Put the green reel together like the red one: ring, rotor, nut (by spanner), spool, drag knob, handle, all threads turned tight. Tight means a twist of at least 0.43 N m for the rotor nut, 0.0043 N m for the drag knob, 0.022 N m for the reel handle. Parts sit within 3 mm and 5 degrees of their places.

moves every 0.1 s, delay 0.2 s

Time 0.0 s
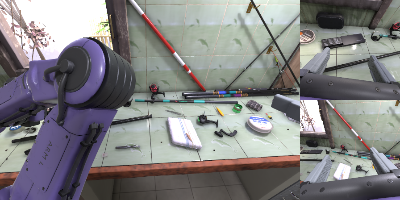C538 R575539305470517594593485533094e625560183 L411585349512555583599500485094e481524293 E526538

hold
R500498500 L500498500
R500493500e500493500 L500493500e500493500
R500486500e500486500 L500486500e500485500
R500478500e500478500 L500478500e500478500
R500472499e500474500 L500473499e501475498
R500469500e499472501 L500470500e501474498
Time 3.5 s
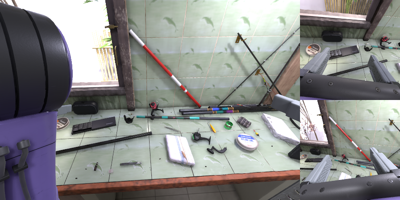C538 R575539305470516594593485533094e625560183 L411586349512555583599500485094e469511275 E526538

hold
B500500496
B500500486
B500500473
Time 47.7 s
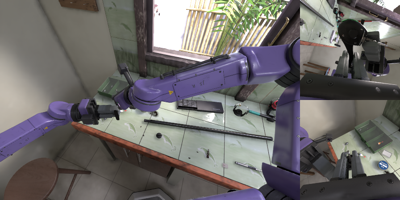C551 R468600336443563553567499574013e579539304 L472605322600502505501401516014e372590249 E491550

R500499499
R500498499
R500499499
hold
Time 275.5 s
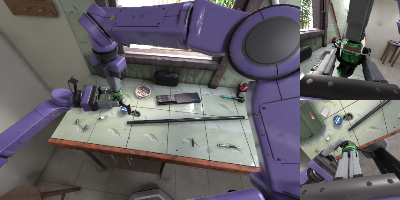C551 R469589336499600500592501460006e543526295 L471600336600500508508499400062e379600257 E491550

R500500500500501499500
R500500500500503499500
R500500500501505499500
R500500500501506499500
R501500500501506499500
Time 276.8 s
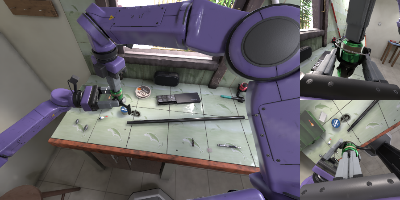C551 R469589336500600500584500446006e542526295 L471600336600500508508499400062e379599257 E491550

R500500500501502499500
R500500500501504500500
R501500500500505500500
R501499500500506500500
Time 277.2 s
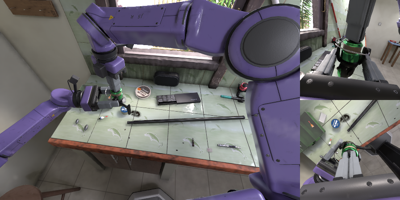C551 R469589336500600500582500443006e542526295 L470600336600500508508499400062e379599256 E491550

R501500500500506500500
R500500500500499500500
hold
hold
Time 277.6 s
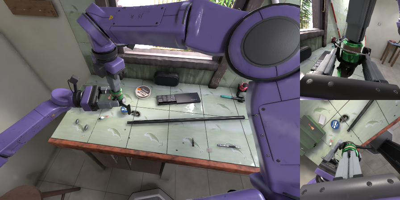C551 R469589336500600500579500438006e542525294 L471600336600500507507499400062e379599257 E491550

hold
hold
R501500500500500500524
hold
hold
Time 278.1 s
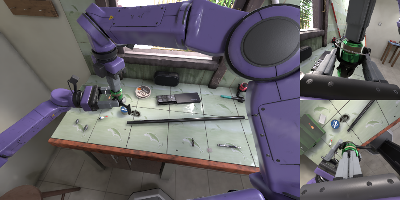C551 R469589336500600500580500440006e542526295 L470600336600500508508499400062e379599257 E491550

R500500499
hold
hold
hold
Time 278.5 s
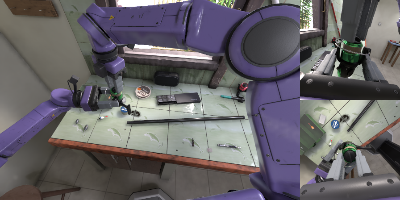C551 R469589336500600500580500440030e542526295 L470600336600500508508499400062e379599257 E491550

hold
hold
R500500500500500500476
hold
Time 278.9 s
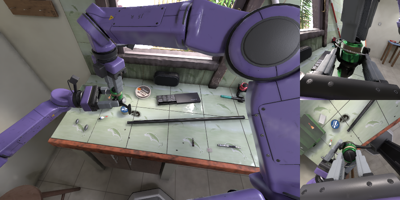C551 R469589336500600500580500440030e542526295 L470600336600500508508499400062e379599257 E491550

hold
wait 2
R501500500500501500500
R500500500500503500500
R500500500500504500500
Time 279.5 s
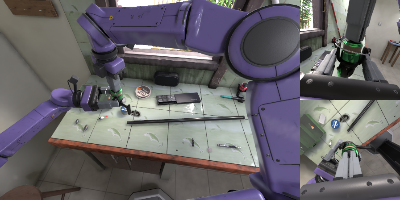C551 R469589336500600500580500440006e542526295 L470600336600500508508499400062e379599257 E491550

hold
R501500500500503500500
hold
hold
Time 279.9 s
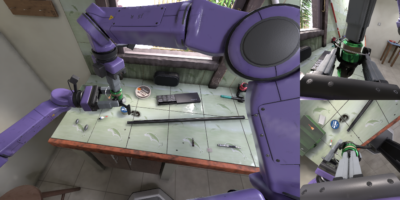C551 R469589336500600500578500438006e542526295 L470600336600500507507498400062e379599257 E491550

R500500500
hold
hold
hold
hold
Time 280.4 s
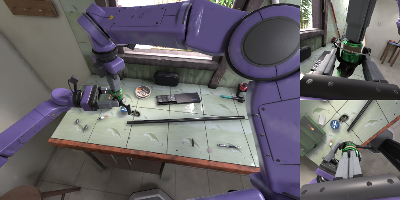C551 R469589336500600500578500437006e542526295 L470600336600500507507498400062e379599257 E491550

R501500500501499500500
hold
R501500500501498500500
R501500500500498499500
hold
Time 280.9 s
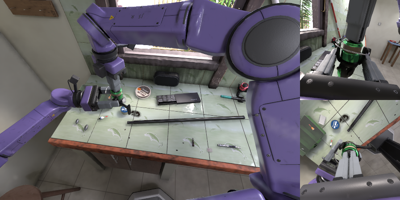C551 R469589336500600501579501438006e542525295 L471600336600500507507499400062e379599257 E491550

R501500500500499500524
hold
hold
hold
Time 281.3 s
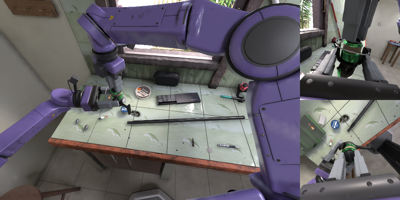C551 R470589336500600501580500440030e542525295 L470600336600500508508499400062e379599257 E491550

hold
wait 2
R504484499
R510471498501501499500
R529471496502502497500
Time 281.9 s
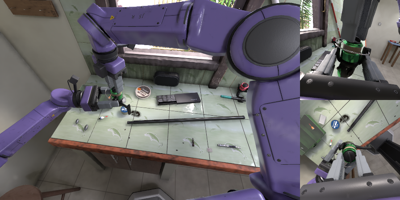C551 R470589336500600501580500440030e542525295 L470600336600500508508499400062e379599256 E491550

R547484493502502496500
R560499493503502495500
R564508494503502495500
R565514495503503495500e547487485
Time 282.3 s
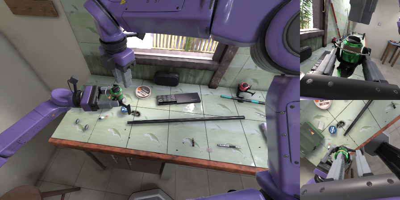C551 R481580335503600503579499438030e550520291 L471600336600500508508499400062e379599257 E491550

R564515495503503494500
R564516495503503494500
R564516495503503494500
R564516496503503495500
